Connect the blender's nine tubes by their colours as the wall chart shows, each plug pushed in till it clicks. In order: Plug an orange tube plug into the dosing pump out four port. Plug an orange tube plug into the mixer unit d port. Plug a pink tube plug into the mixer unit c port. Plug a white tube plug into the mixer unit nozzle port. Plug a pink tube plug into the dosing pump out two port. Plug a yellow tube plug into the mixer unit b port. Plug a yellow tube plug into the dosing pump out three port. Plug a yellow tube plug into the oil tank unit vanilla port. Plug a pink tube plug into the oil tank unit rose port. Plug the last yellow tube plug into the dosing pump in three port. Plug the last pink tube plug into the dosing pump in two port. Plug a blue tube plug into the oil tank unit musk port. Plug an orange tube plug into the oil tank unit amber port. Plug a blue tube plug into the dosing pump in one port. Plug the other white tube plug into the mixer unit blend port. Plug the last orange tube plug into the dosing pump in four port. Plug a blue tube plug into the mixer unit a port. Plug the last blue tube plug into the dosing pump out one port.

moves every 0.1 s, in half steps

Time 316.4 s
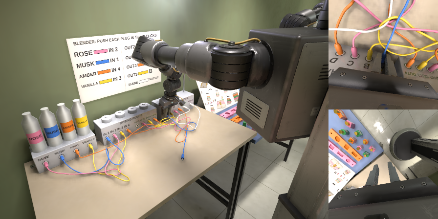C527 R634587469500600500521500402026e688496485 L502637501485597519422500438012e482534449

L484502519
hold
L496506505500500500500
L496504505503500501500
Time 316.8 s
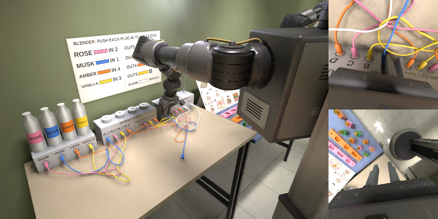C527 R634587469500600500521500402026e688496485 L502637501485597518422500438012e482534449

hold
hold
hold
hold
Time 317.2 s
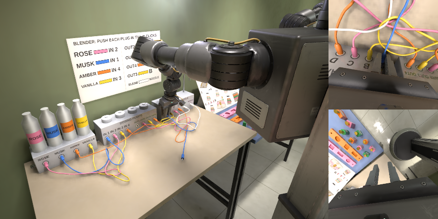C527 R634587469500600500521500402026e688496485 L502637501485597519422500438012e482534449

L498502501500500500500
hold
hold
hold
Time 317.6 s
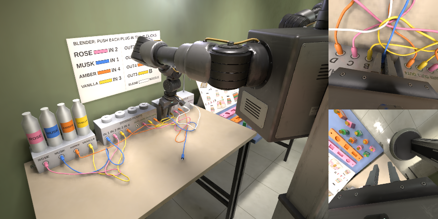C527 R633587470500600500521500402026e688496485 L502637501485597519422500438012e482534449

hold
L500500500
hold
hold
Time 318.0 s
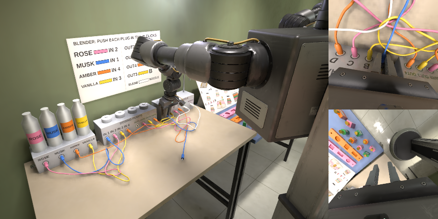C527 R633587470500600500521500402026e688496485 L502637501485597519422500438012e482534449

hold
L500500500500500500514
L498502504
L496502505503500501500
hold
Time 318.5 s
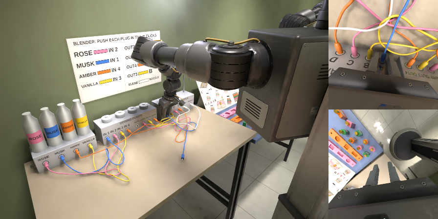C527 R633587470500600500521500402026e688496485 L501637502484597520422500438026e482534449

hold
hold
hold
L502498499
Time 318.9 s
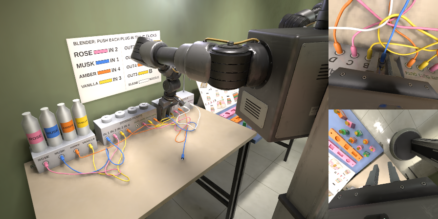C527 R633587470500600500521500402026e688496485 L501637502484597520422500438026e482534449

L502490499
L505462492
L509432480497504499500
L519410454492514495500
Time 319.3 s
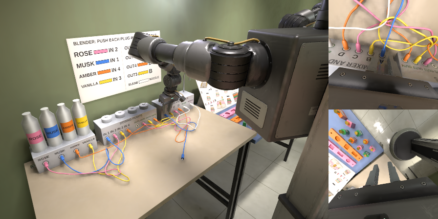C527 R633587470500600500521500402026e688496485 L503628499485597520420500440026e480529447

L526410423485526490500
L530436395479536489500e459444452
L532466375477542488500
L531490366475542489500
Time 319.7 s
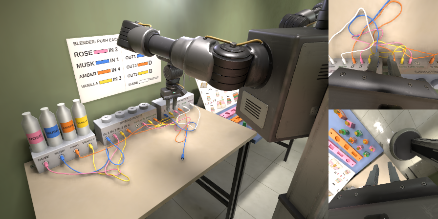C527 R633587470500600500521500402026e688496485 L509616477496600509408500462026e472519438

L532504364473542491500
L531514362473540493500
L530518360474540495500e487510487
L530524360474542495500e496516498
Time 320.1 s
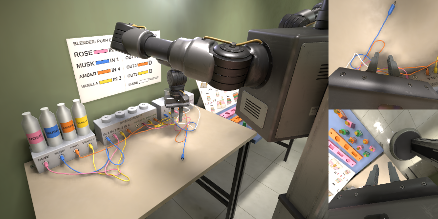C527 R633587470500600500521500402026e688496485 L515619449500600492400500490026e467520432

L528530364473542498500e507522515
L521542377472538500500
L517550396478534502500
L511552433487520501500
